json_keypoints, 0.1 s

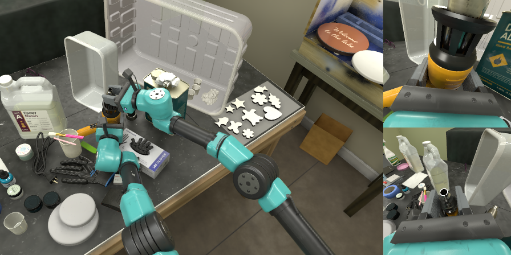R 973 78 262, 79 58 -20, 60 -79 10, 35. L 994 79 120, 87 -50 4, -49 -87 -8, 67. Camera 220 333 1045, 48 -41 -77, -56 -82 9
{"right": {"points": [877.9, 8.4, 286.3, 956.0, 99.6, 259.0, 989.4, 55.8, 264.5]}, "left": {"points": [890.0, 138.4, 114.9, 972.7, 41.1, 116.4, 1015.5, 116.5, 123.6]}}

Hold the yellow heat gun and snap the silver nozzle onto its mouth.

{"right": {"points": [878.7, 9.7, 276.3, 960.6, 95.9, 248.5, 987.5, 60.1, 253.1]}, "left": {"points": [890.0, 138.5, 110.8, 975.0, 45.5, 112.5, 1012.9, 112.1, 119.5]}}
